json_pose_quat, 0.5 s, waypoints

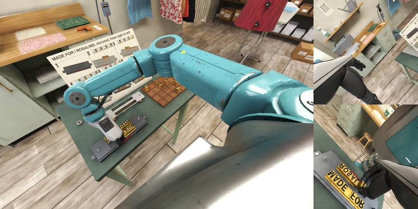R 375 -34 51, 15 7 -99, -97 -16 -16, 14, tips 15 32 124, 23 61 125, 6 60 125. L 504 352 420, 0 0 -100, -100 0 0, 96, tips 15 12 123, 21 -106 124, 4 -106 125. Base. Head -38 52. Camera 120 -46 519, 49 -38 -79, -61 -79 0
{"right": {"position": [0.375, -0.034, 0.051], "rotation": [0.075, -0.761, 0.644, -0.032], "gripper": 0.014, "thumb": [0.015, 0.032, 0.124], "index": [0.023, 0.061, 0.125], "middle": [0.006, 0.060, 0.125]}, "left": {"position": [0.504, 0.352, 0.420], "rotation": [0.000, 0.707, -0.707, 0.000], "gripper": 0.096, "thumb": [0.015, 0.012, 0.123], "index": [0.021, -0.106, 0.124], "middle": [0.004, -0.106, 0.125]}, "base": [0.000, 0.000, 0.000], "head": [-0.660, 0.906]}

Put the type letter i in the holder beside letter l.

{"right": {"position": [0.373, -0.035, 0.042], "rotation": [0.068, -0.761, 0.645, -0.027], "gripper": 0.000, "thumb": [0.014, 0.041, 0.122], "index": [0.023, 0.057, 0.124], "middle": [0.006, 0.053, 0.122]}, "head": [-0.658, 0.905]}
